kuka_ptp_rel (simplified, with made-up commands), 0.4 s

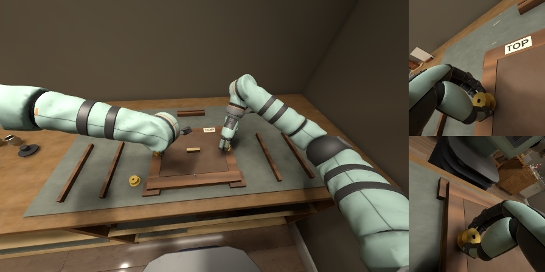R joints 71 41 -41 82 157 -136 -35, 485 -128 63, 0 0 -100, -80 59 0, 21, tips 12 22 104, 20 55 105, 5 56 106. L joints 108 49 -96 118 106 -115 173, 484 121 62, 0 0 -100, -76 -65 0, 21, tips 13 -22 105, 20 -55 105, 5 -56 105. Torso joints 188. Base. Camera 183 -9 464, 66 -8 -75, -9 -100 2

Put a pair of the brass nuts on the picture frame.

R: PTP_REL {A1 -0.18, A2 -0.15, A3 0.05, A4 -0.18, A5 -0.28, A6 0.00, A7 -0.22}
R: GRIP(6.0)
R: SET_middle({middle_x 0.0, middle_y -1.3, middle_z -0.2})
L: PTP_REL {A1 -0.12, A2 -0.27, A3 -0.06, A4 -0.22, A5 -0.15, A6 0.06, A7 0.05}
L: GRIP(6.1)
